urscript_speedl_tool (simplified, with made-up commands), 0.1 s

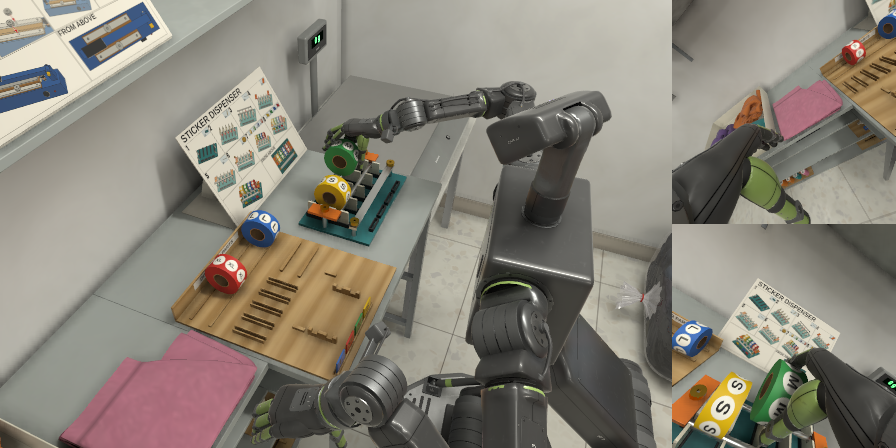R 23 840 1177, -36 93 3, -85 -34 41, 90, tips 15 -6 125, 23 101 126, 6 98 126, -10 43 56, -22 42 51. L -48 772 378, 1 100 0, 95 -1 -31, 96, tips 15 12 123, 21 -106 124, 4 -106 125, -13 -107 122, -28 -104 102. Base. Camera 1792, 0 68 73, 100 0 0

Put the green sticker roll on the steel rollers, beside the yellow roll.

right: speedl(in_tool([-0.019, -0.048, 0.134, 0.00, 0.00, 0.00]), a=5)
right: rq_move(55)
right: set_thumb([-0.010, -0.009, -0.003])
right: set_index([0.001, 0.014, 0.000])
right: set_middle([0.008, 0.010, -0.002])
right: set_ring([0.000, 0.000, 0.000])
right: set_little([0.000, 0.000, 0.000])
left: speedl(in_tool([0.000, 0.000, 0.000, 0.00, 0.00, 0.00]), a=5)
left: rq_move(0)
left: set_thumb([0.000, 0.000, 0.000])
left: set_index([0.000, 0.000, 0.000])
left: set_middle([0.000, 0.000, 0.000])
left: set_ring([0.000, 0.000, 0.000])
left: set_little([0.000, 0.000, 0.000])
set_base([0.000, 0.000, 0.00])
